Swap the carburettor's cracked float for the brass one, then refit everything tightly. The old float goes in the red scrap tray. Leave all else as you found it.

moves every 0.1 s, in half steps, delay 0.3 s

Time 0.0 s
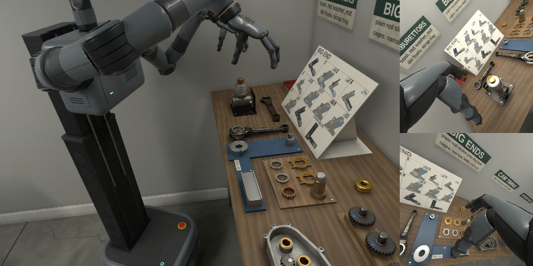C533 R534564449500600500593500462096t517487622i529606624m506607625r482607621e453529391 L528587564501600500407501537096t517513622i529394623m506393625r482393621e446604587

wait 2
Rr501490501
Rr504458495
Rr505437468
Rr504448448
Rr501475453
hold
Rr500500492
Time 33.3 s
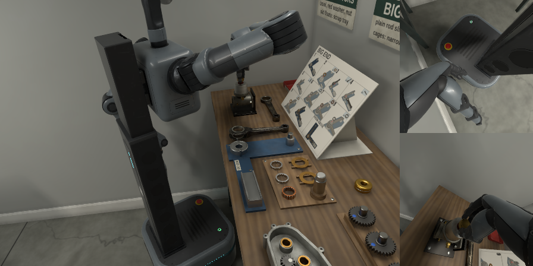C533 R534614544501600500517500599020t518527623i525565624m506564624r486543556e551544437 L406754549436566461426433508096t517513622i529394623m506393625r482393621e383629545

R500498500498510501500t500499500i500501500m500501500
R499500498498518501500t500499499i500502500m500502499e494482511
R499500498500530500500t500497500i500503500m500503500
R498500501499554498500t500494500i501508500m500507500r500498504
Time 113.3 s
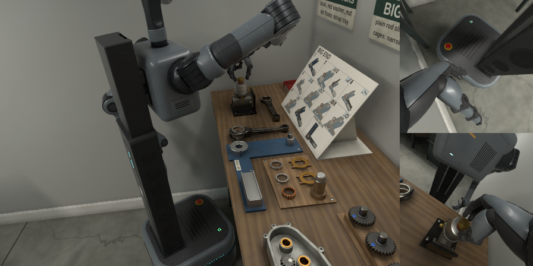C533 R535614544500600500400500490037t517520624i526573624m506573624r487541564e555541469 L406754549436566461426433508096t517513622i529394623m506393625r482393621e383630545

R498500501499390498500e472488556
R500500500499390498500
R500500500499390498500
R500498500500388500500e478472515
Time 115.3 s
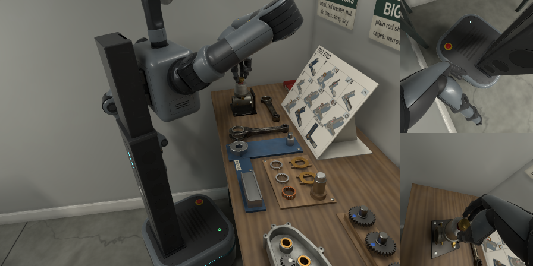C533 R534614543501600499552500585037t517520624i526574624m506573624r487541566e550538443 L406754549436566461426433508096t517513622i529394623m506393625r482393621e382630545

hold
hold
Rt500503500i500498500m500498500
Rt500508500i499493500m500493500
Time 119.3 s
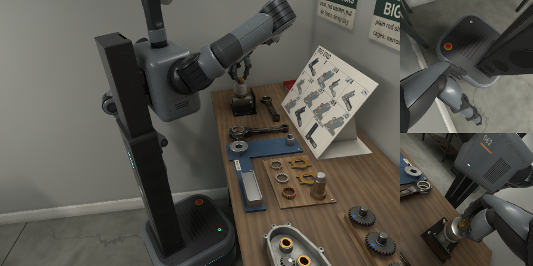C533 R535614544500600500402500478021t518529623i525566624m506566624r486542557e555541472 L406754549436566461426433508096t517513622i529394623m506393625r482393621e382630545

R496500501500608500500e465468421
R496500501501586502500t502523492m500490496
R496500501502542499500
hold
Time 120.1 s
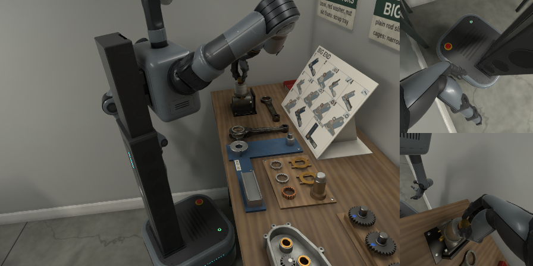C533 R534614544499600500445499584021t516528623i525565624m506565624r486542557e548533445 L406754549436566461426433508096t517513622i529394623m506393625r482393621e382630545

R499500503500490500500i500501500m500501500
R500500500499490498500t500499500i500502500m500502500
R500500500499486498500t500499500i500503500m500503500
R500500500500476500500t500498500i500503500m500503500
R501500502500452500500t500494500i501505500m500506500r500499504
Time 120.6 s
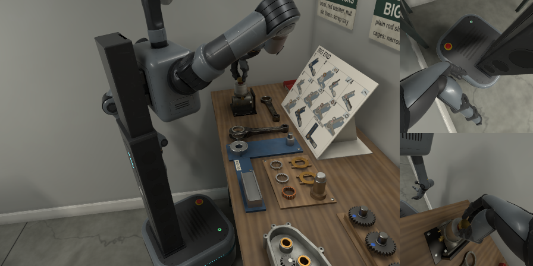C533 R534614544499600501443499582024t516525624i525566624m506566624r486542557e548534445 L406754549436566461426433508096t517513622i529394623m506393625r482393621e382630545

R503502501500420500500r500499505
R503502503498398501500i500504500r500499505
R501500504498390501500t500499500r500499505e521518597
R501500502500390500500t500501500r500499505
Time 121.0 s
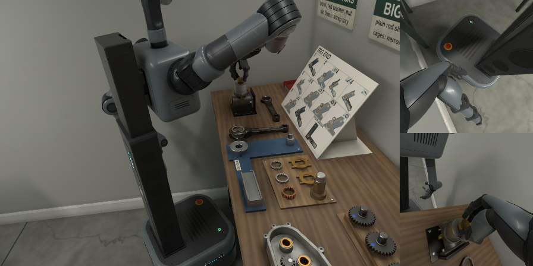C533 R534614544500600500427500568030t516523624i526570624m506570624r487542557e550536449 L406754549436566461426433508096t517513622i529394623m506393625r482393621e382630545

R500500500500388500500
R500500500498388501500e490508594
R501500502498390501500r500500501
R501500502499390498500
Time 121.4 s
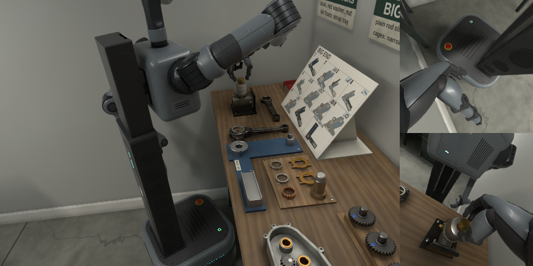C533 R535614544500600501400500497037t516519624i526573624m506574624r487540564e555540467 L406754549436566461426433508096t517513622i529394623m506393625r482393621e382629545

R500500500499388498500e475488561
R500500500499390498500
R498500501499390498500
R500500500499390498500e475474518
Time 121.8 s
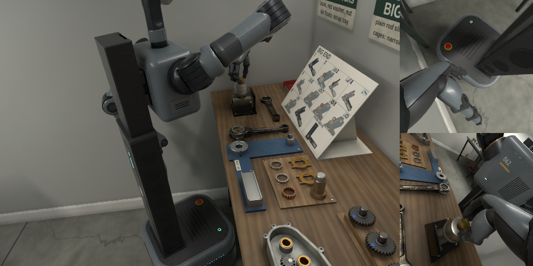C533 R535614544499600501434500425037t517520624i526573624m506574624r487540567e553542484 L406754549436566461426433508096t517513622i529394623m506393625r482393621e382630545

R500500500499390498500
R500498500500390500500
R500498500500390500500e490468474
R500500500502390499500
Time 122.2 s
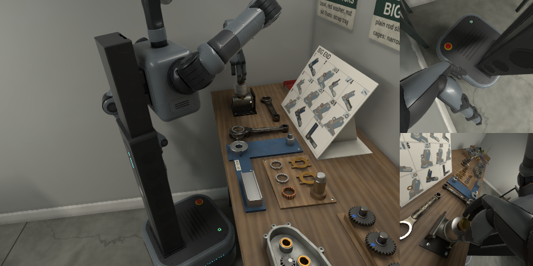C533 R534614544499600500510500401037t517520624i526573624m506574624r487540567e548538492 L406754549436566461426433508096t517513622i529394623m506393625r482393621e382630545

R497500499500390500500
R499498498500392500500e509480430
R499498498501390502500
R499500498501390502500
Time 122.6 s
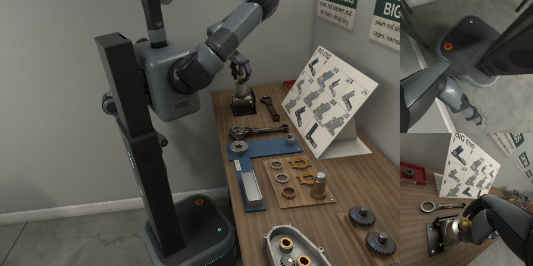C533 R534614544500600500580500440037t517520624i526573624m506574624r487540567e546532487 L406754549436566461426433508096t517513622i529394623m506393625r482393621e382630545

R499500496500390500500e518514386
R500500496500392500500
R499500498499394503500
R499500498499400503500
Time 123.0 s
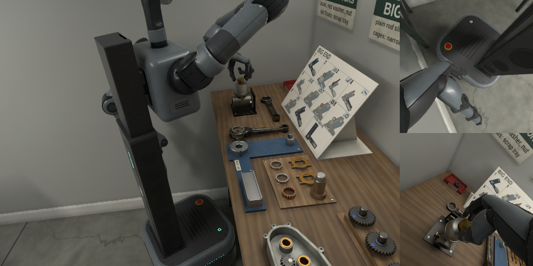C533 R534614544499600500598500518037t517520624i526573624m506574624r487540567e549530469 L406754549436566461426433508096t517513622i529394623m506393625r482393621e382630545

R502500499501412502500e499540421
R502500499501418504500
R503500501501442504500
R504500500501474502500
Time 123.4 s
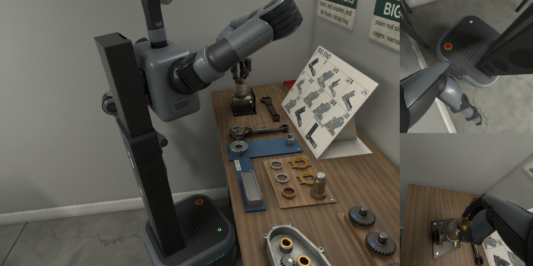C533 R534614544500600499557501582037t517520624i526573624m506574624r487540567e551538445 L406754549436566461426433508096t517513622i529394623m506393625r482393621e382630545

R503500501501496502500
hold
Rt500501500i500501500
Rt500505500i500495500m500494500
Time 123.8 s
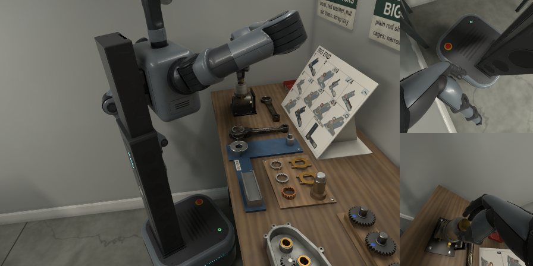C533 R534614543500600500518500598037t517520624i526574624m506574624r487540567e551544437 L406754549436566461426433508096t517513622i529394623m506393625r482393621e382630545

Ri499490500m500490500
Rt500505500m500493500
Rt500504500i500496500m500495500
Rt501500500i500501500m500499500
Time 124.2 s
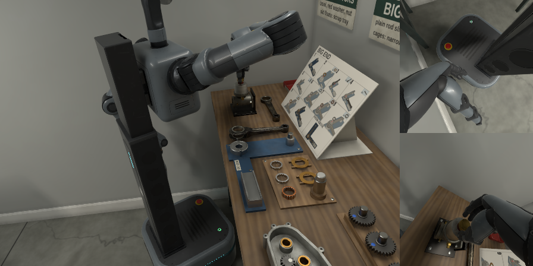C533 R534614544500600500518500598035t517521624i526573624m506573624r487540567e551544437 L406754549436566461426433508096t517513622i529394623m506393625r482393621e382630545

Rt501510498i500496499m500495499r500500499
Rt502519495i499491498m500491497r500500497
Rt501514496i499493498m500493497
R500500500500514500500t502515496i499492498m500492497r500500497
R500500500500536500500t502516495r500500497
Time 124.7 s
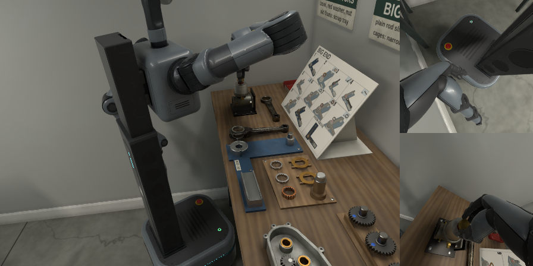C533 R534614544500600500518500598023t517526624i525566624m506565625r487540566e551544437 L406754549436566461426433508096t517513622i529394623m506393625r482393621e382630545

R498500501499560498500m500492497r500500497
R498500501499580498500r500500497e494452562
R499500503500592500500t502517495i499490497m500491496r500500497
R499500503500602500500t502520494i499489497m500489496
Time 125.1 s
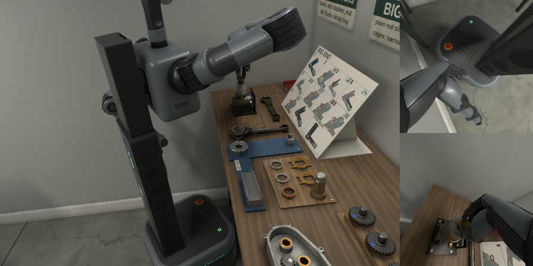C533 R534614544499600500535500594021t517527623i525566624m506565624r487540562e551542438 L406754549436566461426433508096t517513622i529394623m506393625r482393621e382630545

R501500502499608498500t502523493i499488496m500488495r500501498e488458625
R501500502497610499500r500501498
R499500503497610499500t503523492
R499500503499610498500r500501499e481498604
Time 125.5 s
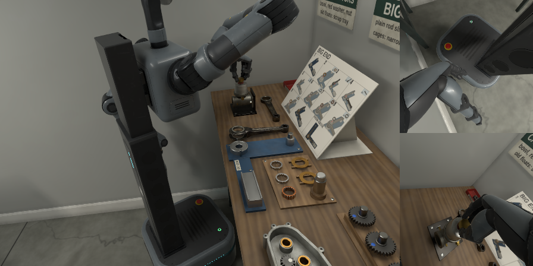C533 R534614544499600501587500549021t517527623i525565624m506565624r487540559e550533454 L406754549436566461426433508096t517513622i529394623m506393625r482393621e382630545

R501500502499610498500
R499500503498612501500
R499500503498612501500e494524556
R501500502500610500500
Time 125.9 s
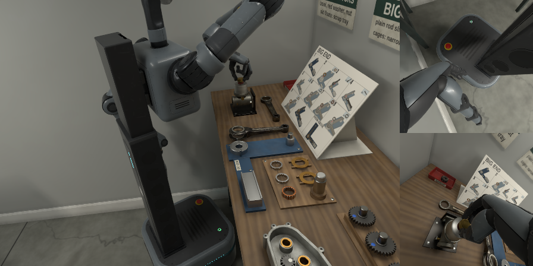C533 R534614544500600501596500471021t516527623i525565624m506565624r487542557e547530478 L406754549436566461426433508096t517513622i529394623m506393625r482393621e382630545

R500500500500610500500
R501500502500610500500
R501500502501610502500e518526497
R500500500501610502500
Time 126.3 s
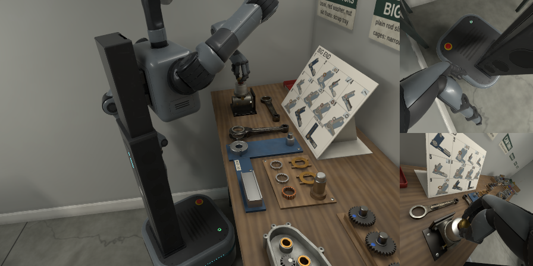C533 R534614544501600500543500410021t516528623i525565624m506565624r487542557e546534490 L406754549436566461426433508096t517513622i529394623m506393625r482393621e382630545

R500500500502610499500
R500500500502612499500e525512454
R500500500500612500500
R500500500501610502500
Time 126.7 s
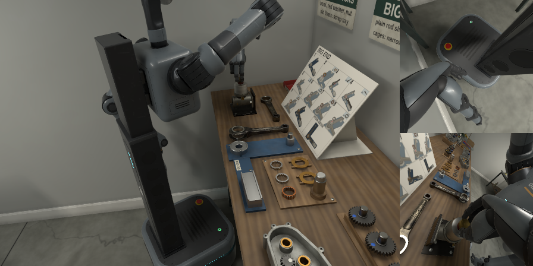C533 R535614544500600500465500406021t517528623i525566624m506565624r487542557e549540490 L406754549436566461426433508096t517513622i529394623m506393625r482393621e382630545

R498500501502610499500e515496417
R498500501502610499500t502519495i499489497m500490496r500501499
R498500501500608500500t502522493i499488496m500489495
R498500501500610500500e489482406
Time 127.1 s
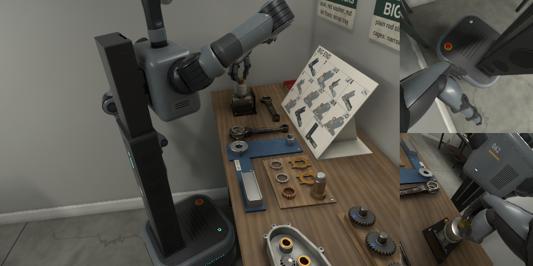C533 R535614544500600500407500463021t517528623i525566624m506565624r487542557e555542478 L406754549436566461426433508096t517513622i529394623m506393625r482393621e382630545

R498500501500610500500
R498500501502608499500
R498500501502594499500
R498498501502556499500
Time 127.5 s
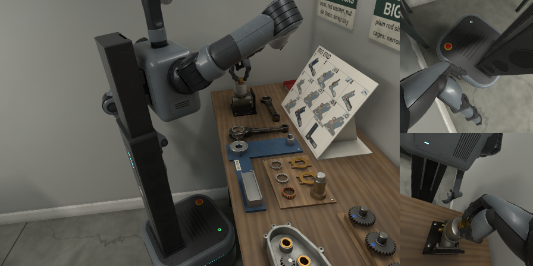C533 R535614544500600499409500542021t517527623i525565624m506564624r486543556e554539458 L406754549436566461426433508096t517513622i529394623m506393625r482393621e382630545

hold
hold
R500498500500496500500t503521493i499490497m500490496
R500498500500492500500t501510498i500495499m500495499
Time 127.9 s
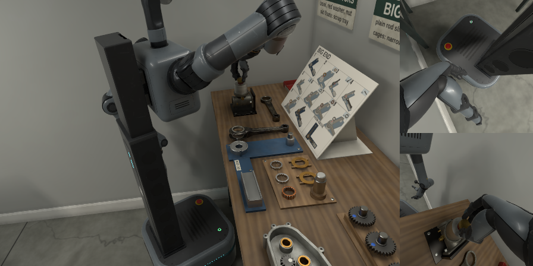C533 R534614544500600500445499584021t516527623i525565624m506565624r486543556e549534445 L406754549436566461426433508096t517513622i529394623m506393625r482393621e383630545

R498498501500492500500t500499500i500501500m500500499
R498500501500490500500m500501500
R500500500500482500500t500499500i500502500m500502500
R500500500500468500500t500499500i500502500m500502500
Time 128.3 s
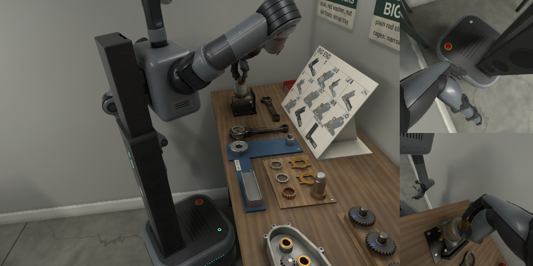C533 R534614544500600500443499582022t517527623i525565624m506565624r486543556e549534445 L406754549436566461426433508096t517513622i529394623m506393625r482393621e382630545

R501500502500436500500t500497500i500504500m500504500e520514546
R503502501498406501500t500494500i500505500m500506500r500498504
R503502503498392501500t500496500m500506500r500497506
R501500504500390500500i500503500r500498508
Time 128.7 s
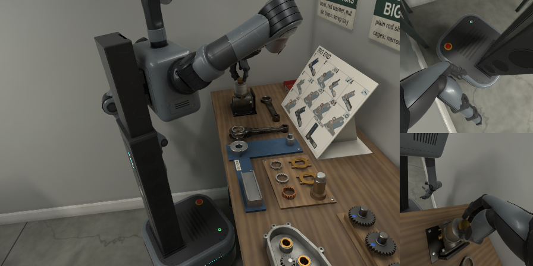C533 R534614544500600500428500569026t517524623i525568624m506567624r486543556e551536447 L406754549436566461426433508096t517513622i529394623m506393625r482393621e382630545

R501500502500388500500e504514597
R500500500500388500500r500500504
R498500501498390501500r500500503
R499500503497392499500e480498581
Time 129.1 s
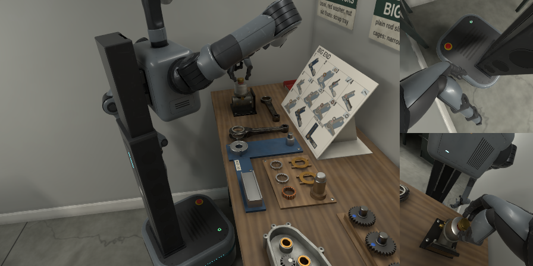C533 R535614544500600501400500497036t516520623i526572624m506574624r487540563e555541464 L406754549436566461426433508096t517513622i529394623m506393625r482393621e383630545

R501500502499390498500
R500500500499388498500
R500500500499390498500e473482541
R500500500499390498500
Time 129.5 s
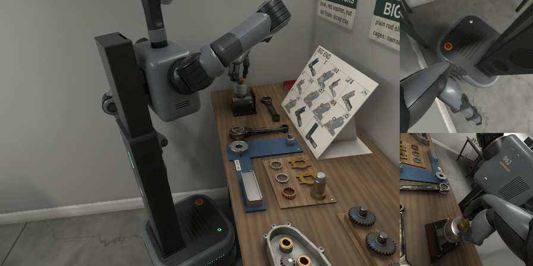C533 R535614544499600501434500425037t516520623i526573624m506574624r487540567e553542483 L406754549436566461426433508096t517513622i529394623m506393625r482393621e382630545

R500500500500390500500e467458515
R500500500500390500500e464446501
R499498498500390500500
R497498499500390500500
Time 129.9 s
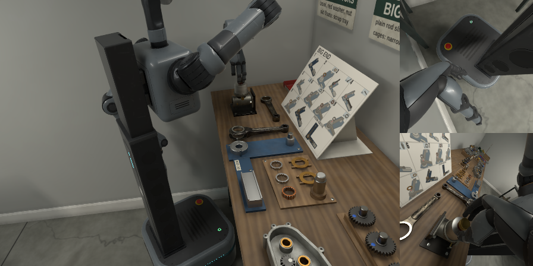C533 R534615544499600500510500400037t516520623i526573624m506574624r487540567e548539491 L406754549436566461426433508096t517513622i529394623m506393625r482393621e382630545

R500500500502390499500e499472453
R499500498500392500500
R499498498500392500500
R499500498501390502500
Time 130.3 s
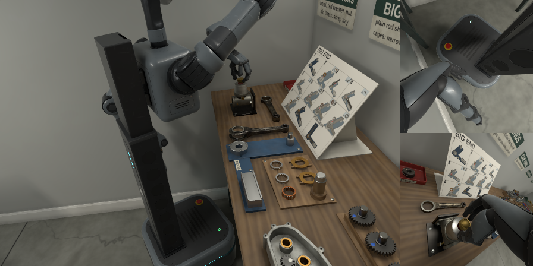C533 R534615544500600500580500440037t516520623i526573624m506574624r487540567e544530488 L406754549436566461426433508096t517513622i529394623m506393625r482393621e382630545

R499500498501390502500
R501500497500392500500
R501500497500394500500
R499500498501396502500
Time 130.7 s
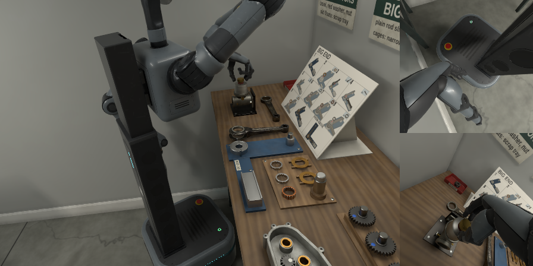C533 R534615544499600500598501518037t516520623i526573624m506574624r487540567e547528472 L406754549436566461426433508096t517513622i529394623m506393625r482393621e382630545

R499500498499404503500
R501500497499416503500
R504500500501428504500
R505500502503458503500
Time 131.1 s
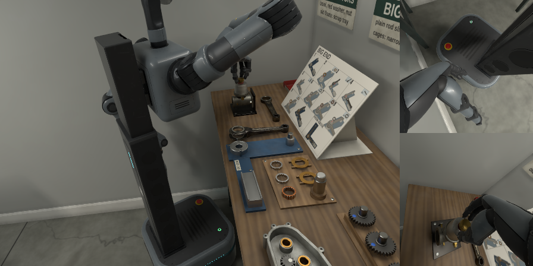C533 R534615544500600500557500582037t516520623i526573624m506574624r487540567e550535448 L406754549436566461426433508096t517513622i529394623m506393625r482393621e382630545

hold
hold
Ri500501500
R500500500t500506500i500496500m500495500
